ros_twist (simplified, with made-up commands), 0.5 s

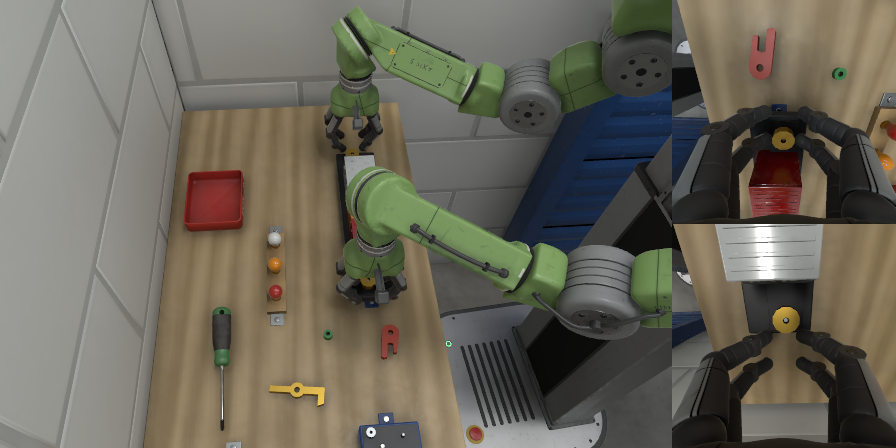R 414 -357 59, 0 0 -100, 100 -9 0, 25, tips 18 -20 146, 18 21 147, -18 22 147, -18 -22 147. L 446 -14 59, 0 0 -100, 100 -8 0, 29, tips 18 23 147, 18 -22 147, -18 -22 146, -18 22 147. Base. Camera 582 393 881, -10 -55 -83, -99 16 2

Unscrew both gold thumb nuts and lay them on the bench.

right_twist: {linear: {x: 0.013, y: 0.031, z: 0.001}, angular: {x: 0.00, y: 0.00, z: 0.00}}
right_gripper: {position: 0.027}
right_thumb: {thumb_x: 0.001, thumb_y: -0.008, thumb_z: 0.000}
right_index: {index_x: 0.000, index_y: 0.000, index_z: 0.000}
right_middle: {middle_x: 0.000, middle_y: 0.000, middle_z: 0.000}
right_ring: {ring_x: 0.000, ring_y: 0.000, ring_z: 0.000}
left_twist: {linear: {x: 0.000, y: 0.002, z: 0.000}, angular: {x: 0.00, y: 0.00, z: 0.00}}
left_gripper: {position: 0.029}
left_thumb: {thumb_x: 0.000, thumb_y: 0.000, thumb_z: 0.000}
left_index: {index_x: 0.000, index_y: 0.000, index_z: 0.000}
left_middle: {middle_x: 0.000, middle_y: 0.000, middle_z: 0.000}
left_ring: {ring_x: 0.000, ring_y: 0.000, ring_z: 0.000}
cmd_vel: {linear: {x: 0.000, y: 0.000}, angular: {z: 0.000}}
